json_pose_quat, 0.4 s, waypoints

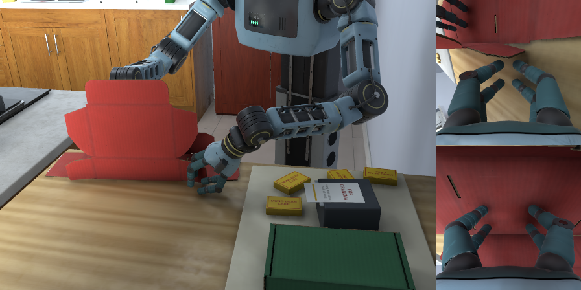R 579 -98 21, 16 13 -98, -63 77 0, 63, tips 19 -40 131, 19 40 131, -19 40 131, -19 -40 131. L 546 133 32, 24 -61 -76, -48 61 -63, 13, tips 19 14 131, 19 -14 131, -19 -14 131, -19 15 131. Base. Camera 1214 876 616, -63 -64 -44, -70 72 -3
{"right": {"position": [0.579, -0.098, 0.021], "rotation": [0.095, -0.334, 0.937, 0.033], "gripper": 0.063, "thumb": [0.019, -0.040, 0.131], "index": [0.019, 0.040, 0.131], "middle": [-0.019, 0.040, 0.131], "ring": [-0.019, -0.040, 0.131]}, "left": {"position": [0.546, 0.133, 0.032], "rotation": [0.025, -0.278, 0.896, -0.346], "gripper": 0.013, "thumb": [0.019, 0.014, 0.131], "index": [0.019, -0.014, 0.131], "middle": [-0.019, -0.014, 0.131], "ring": [-0.019, 0.015, 0.131]}, "base": [0.000, 0.000, 0.000]}

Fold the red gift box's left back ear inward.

{"right": {"position": [0.577, -0.100, 0.011], "rotation": [0.099, -0.331, 0.938, 0.030], "gripper": 0.066, "thumb": [0.019, -0.040, 0.132], "index": [0.019, 0.043, 0.133]}, "left": {"position": [0.549, 0.131, 0.032], "rotation": [0.024, -0.279, 0.899, -0.338], "index": [0.019, -0.015, 0.131], "ring": [-0.019, 0.016, 0.131]}, "base": [0.000, 0.000, 0.001]}
